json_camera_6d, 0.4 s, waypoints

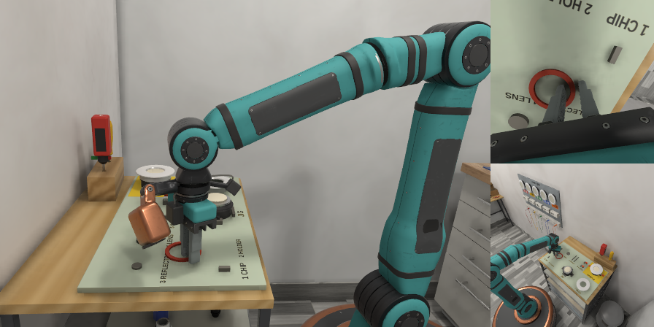R -108 177 725, -6 95 30, 59 28 -76, 22. Camera 418, 6 -95 -30
{"arm": {"position": [-0.108, 0.177, 0.725], "rotation": [0.805, -0.132, 0.579, 0.591, 0.275, -0.759], "gripper": 0.022}}

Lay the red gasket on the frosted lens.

{"arm": {"position": [-0.108, 0.178, 0.726], "rotation": [0.805, -0.133, 0.578, 0.591, 0.275, -0.759], "gripper": 0.008}}
